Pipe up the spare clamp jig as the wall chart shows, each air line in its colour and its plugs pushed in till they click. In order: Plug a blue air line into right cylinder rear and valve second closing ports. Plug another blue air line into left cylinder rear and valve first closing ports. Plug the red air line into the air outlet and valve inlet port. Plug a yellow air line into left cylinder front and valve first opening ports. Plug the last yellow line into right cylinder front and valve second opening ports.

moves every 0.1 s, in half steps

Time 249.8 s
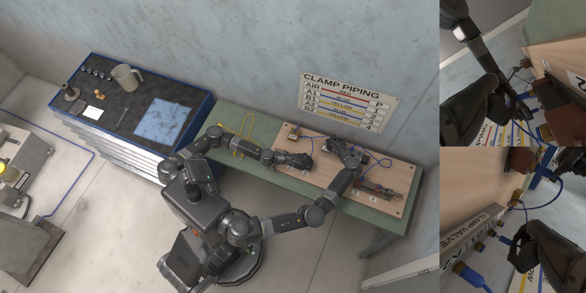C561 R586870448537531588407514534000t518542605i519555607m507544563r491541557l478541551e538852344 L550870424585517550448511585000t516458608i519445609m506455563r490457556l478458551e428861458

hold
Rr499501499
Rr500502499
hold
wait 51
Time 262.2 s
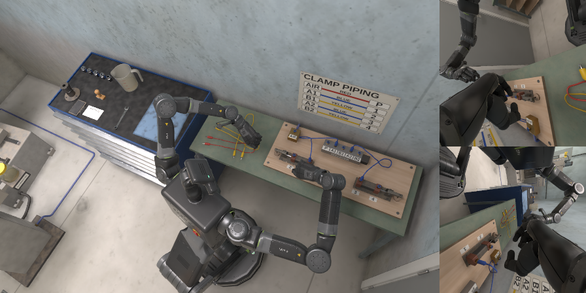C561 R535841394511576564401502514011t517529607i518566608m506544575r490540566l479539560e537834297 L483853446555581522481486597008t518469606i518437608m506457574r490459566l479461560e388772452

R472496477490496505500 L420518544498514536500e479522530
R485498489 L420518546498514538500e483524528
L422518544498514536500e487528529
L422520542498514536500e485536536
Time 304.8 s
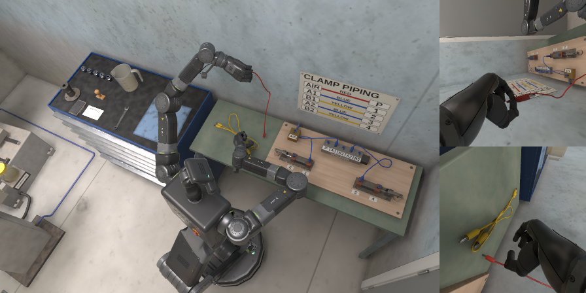C561 R475878460563551558428509569011t517529607i518566608m506544575r490540566l479539560e527839373 L485773483568564537452500588000t517462608i519449608m507455563r490457556l478458551e387786465

R570534521501488490500
R559530524501492492500
R547522526502496496500
R534516523500498498500
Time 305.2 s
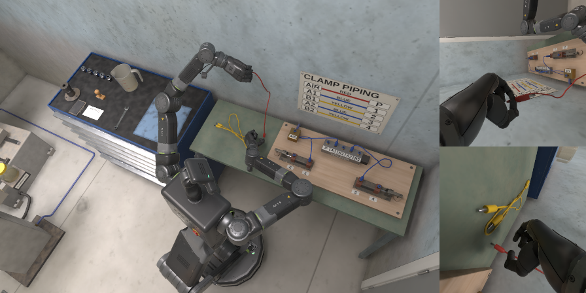C561 R487884466562547563425513565011t517529607i518566608m506544575r490540566l479539560e530842367 L485773483568564537452500588000t517462608i519449608m507455563r490457556l478458551e387786465

R524510520
R514506515
R509502507
R504500502
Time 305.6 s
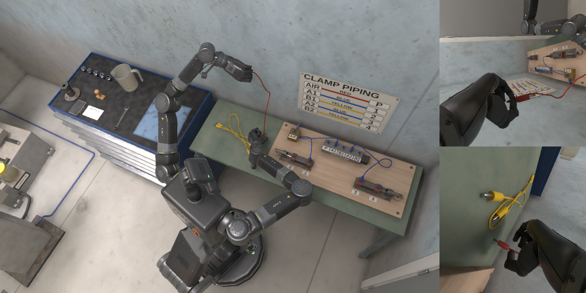C561 R492886470562547563425514564011t517529607i518566608m506544575r490540566l479539560e530842367 L485773483568564537452500588000t517462608i519449608m507455563r490457556l478458551e387786465

hold
hold
hold
R502496500
R504496504502500500500
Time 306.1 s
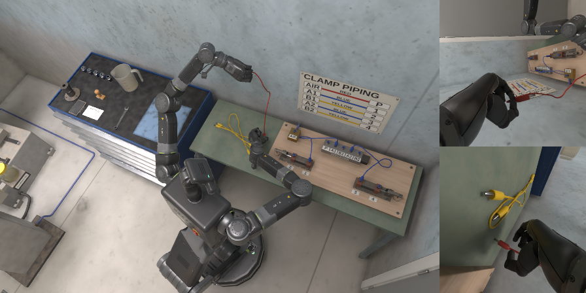C561 R492886470562547563425513564011t517529607i518566608m506544575r490540566l479539560e530842367 L485773483568564537452500588000t517462608i519449608m507455563r490457556l478458551e387786465

R509498507504500500500e500500500
R511500509504500500500
R513498511504500500500
R513498511504498500500t500502500i500497500
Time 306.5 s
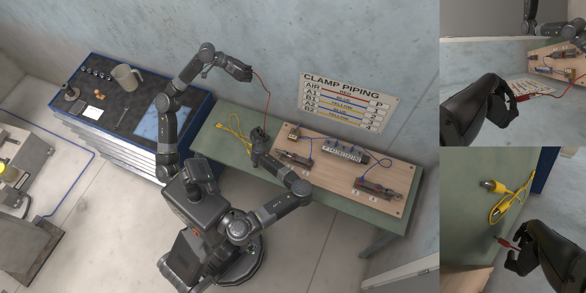C561 R494886473562546564425512565011t517529607i518566608m506544575r490540566l479539560e530843367 L485773483568564537452500588000t517462608i519449608m507455563r490457556l478458551e387786465

R511498509504498500500t500503499i500497499m500500499r500500499l500500499
R509496505t500502500r500499500l501500500
Rt500503499i500497498r500500499l500500499
Rt500500501i500499500m500500501r500500501l500500501
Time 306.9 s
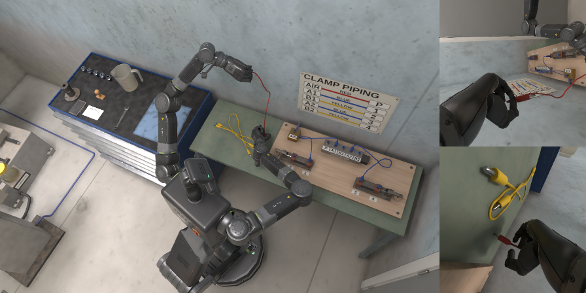C561 R496886475562544565424511564007t517531606i518563607m506543574r490540566l479539559e530843367 L485773483568564537452500588000t517462608i519449608m507455563r490457556l478458551e387786465

Rt500501499i500498499m501500500r500500499l500500499
Rt500500501i500499501m500500501r500500501l500500501
Rt500504500i500496501
Ri500496501
Rt500504500i501495500
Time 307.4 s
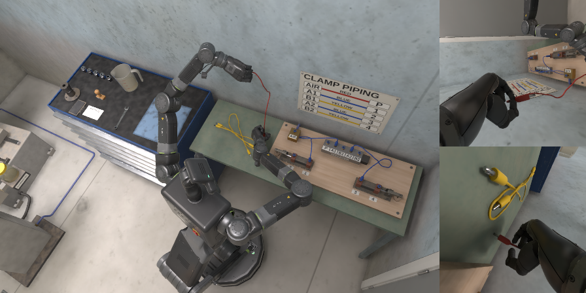C561 R496886475562544565424511564004t517533607i518561608m506543574r490540566l479539560e530843367 L485773483568564537452500588000t517462608i519449608m507455563r490457556l478458551e387786465

R500498498i501494500
Rt500502500i501495500l500500499
Ri500495500
Rt500502500i500495499
